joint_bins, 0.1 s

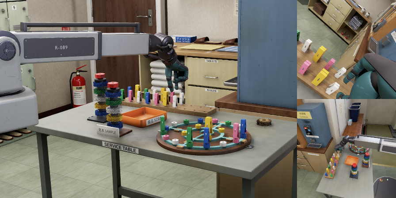R joints -2 85 202 11 -50 -19, 829 76 107, -1 0 -100, 96 29 -1, 8, tips 15 28 121, 15 66 123, 6 36 87, -8 31 78, -19 33 70. Torso joints 666. Base. Camera -477 -1365 542, 61 75 -24, 77 -63 -3

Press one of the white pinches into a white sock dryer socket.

128 128 129 128 128 128 22 128 128 128 128 128 128 128 128 128 128 128 128 128 128 128 128 128 128 128
